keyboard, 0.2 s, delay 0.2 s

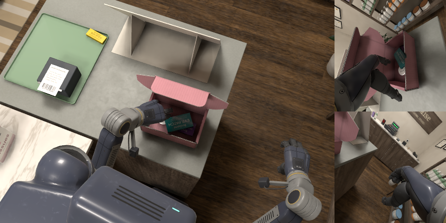R 383 1064 223, 5 97 24, 22 -24 94, 60, tips 15 9 124, 21 84 125, 4 84 125, -12 85 122, -27 87 109. L -46 1100 374, -8 94 34, -97 0 -24, 96, tips 15 13 123, 23 -104 125, 6 -106 126, -10 -41 62, -22 -39 57. Base. Camera 2096, 0 94 34, 100 0 0

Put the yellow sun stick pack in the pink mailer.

L> a46 r3 w12 x1 ring 0 0 2
